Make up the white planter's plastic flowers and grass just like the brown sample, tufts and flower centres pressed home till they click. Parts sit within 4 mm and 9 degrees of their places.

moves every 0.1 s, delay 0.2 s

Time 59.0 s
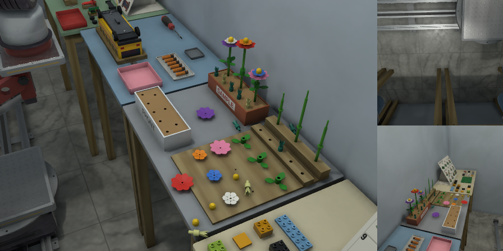C540 R363620452500600499457500590126t518426647i518574647m482574647r482426647e362502529

hold
B500496500
B500486500
B500471500
B500457500
B500446500
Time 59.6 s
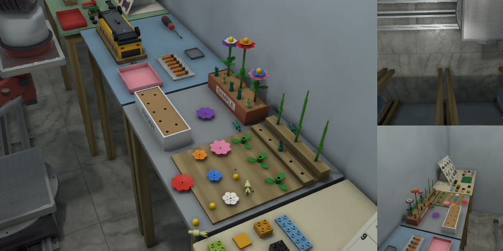C540 R365620449500600499457500590126t518426647i518574647m482574647r482426647e362502528

B500440500
B500437500
B500439500
B500444499
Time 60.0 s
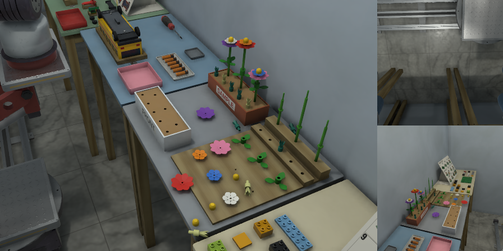C540 R376620425500600499457500590126t518426647i518574647m482574647r482426647e374502502

B500452499
B500463500
B500477500
hold
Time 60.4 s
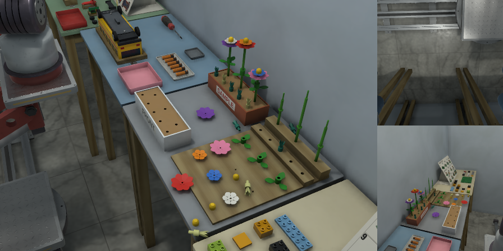C540 R384620407500600500457500590126t518426647i518574647m482574647r482426647e381502486

hold
hold
hold
hold
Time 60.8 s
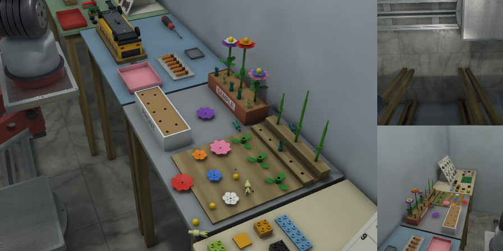C540 R386620404500600499457500590126t518426647i518574647m482574647r482426647e384502481

hold
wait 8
R502500500500499500500
R510498499499495502500t500504500i500496500m500496500r500504500
R521496498498489504500t500507500i500493500m500493500r500507500
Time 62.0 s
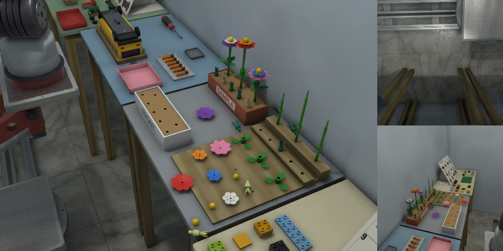C540 R386620404500600499457500590126t518426647i518574647m482574647r482426647e384502481

R537492498495480507500t500510500i500490500m500490500r500510500
R551490497493472509500t500510500i500490500m500490500r500510500
R560489498492468509500t500509500i500490500m500490500r500510500
R564488498491466508500t500507500i500489500m500489500r500511500
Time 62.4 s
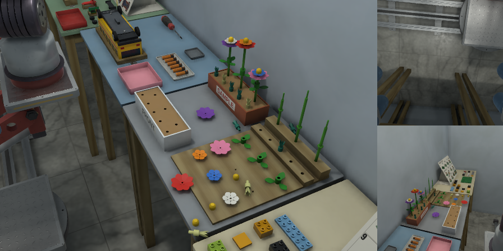C540 R397618403492600494439500579114t518435647i518565647m482565647r482435647e387501484

R566488501490463506500t500505500i500489500m500489500r500511500
R566489502490461504500t500505500i500489500m500489500r500511500
R566489505490460502500t500506499i500489498m500489498r500511498
R566489507490460500500t500507500i500489494m500489494r500511494
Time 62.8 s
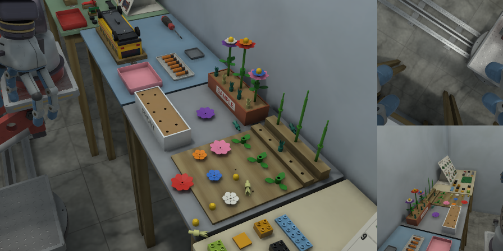C540 R425612402489596475408499538092t518444647i518552647m482552647r482448647e392501487

R566489509491459499500t500508500i500489490m500489490r500511490
R566490510491458497500t500509498i500490487m500490487r500510487
R566491511491458496500t500509494i500490489m500490489r500510489
R562492511492460495500t500509491i500490493m500490493r500510493
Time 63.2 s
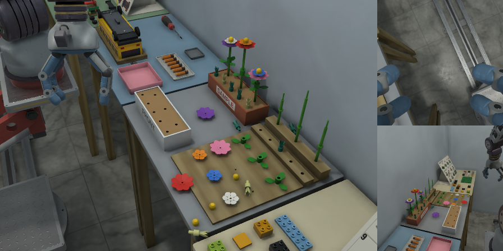C540 R450608404504592461401499488072t518451647i518539642m482539642r482461642e394501489

R551497510494466494500t500509488i500490497m500490497r500510497
R539501507495473494500t500509489i500494499m500494499r500506499
R532505506496477494500t500509493i500495500m500495500r500505500
R530506506497478494500t500508497i500495500m500495500r500505500
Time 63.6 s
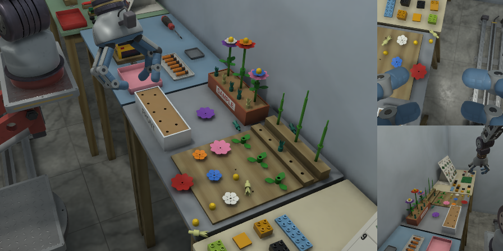C540 R476605409531586461423499437047t518464638i518527631m482527631r482473631e397502488

R525507506497480495500t500507499i500495500m500495500r500505500
R521510505497483495500t500506500
R519511505498484495500t500506500
R519511504498484495500
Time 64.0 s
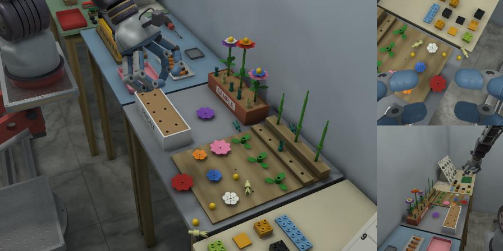C540 R491608413550581470449499414029t518475631i518520631m482520631r482480631e402503483

R520509504498484495500t500500499i500498499m500498499r500502499
R523513506499482494500t500502498i500494497m500494497r500506497
R527517507499479492500t500501500i500501500m500501500r500499500
R529519507498477491500i500502501m500502501r500498501
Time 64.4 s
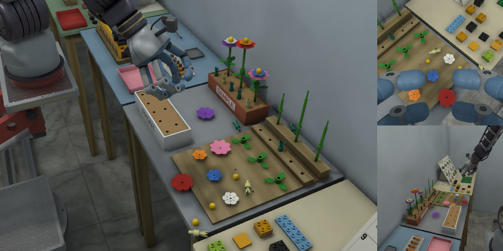C540 R498612415559578479468499405023t518479631i518519630m482519630r482481630e406505479

R533523508499475490500t500501501
R539530510500473489500r500499501
R544537510501473489500
R545539510502475489500
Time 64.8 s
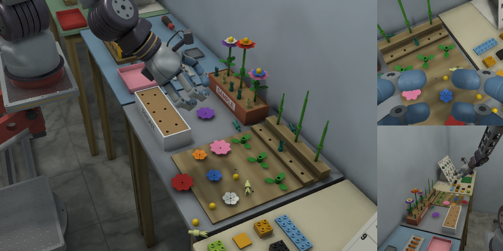C540 R511620419572570499500499400022t518480630i518519630m482519630r482481630e417511467

R545540509503477489500
R545540509504478489500
R545541509505479490500
R544541509505479491500
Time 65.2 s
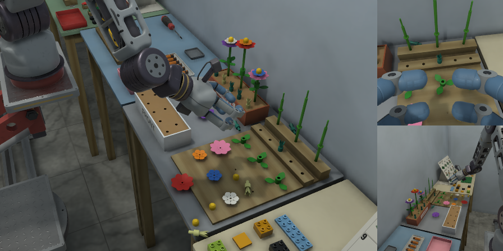C540 R530635423576558528535499406022t518481630i518519631m482519631r482481631e436529450

R543540508505480492500
R541538508506481492500
R535533507506484494500
R525524504504489496500
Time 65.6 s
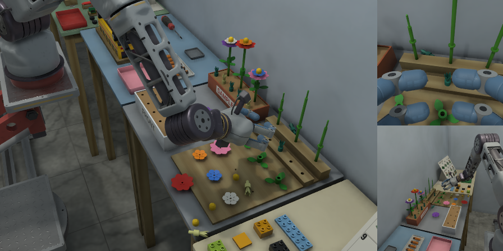C540 R551654428569544557565499424022t518481630i518519631m482519631r482481631e458565436

R515514502502493497500
R506506501
hold
hold
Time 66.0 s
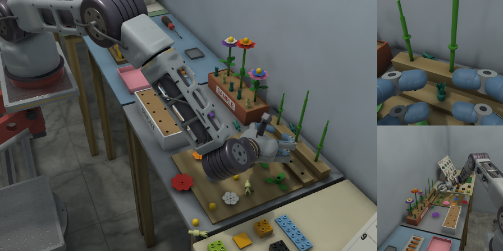C540 R560663430561538570576499435022t518481630i518519631m482519631r482481631e463582434

hold
R505504505
R509508511
R513512516
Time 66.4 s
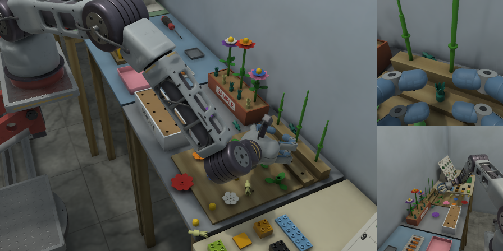C540 R560663430561537570575499434022t518481630i518519631m482519631r482481631e463582434

R514512516
R512512514
R508509510
hold
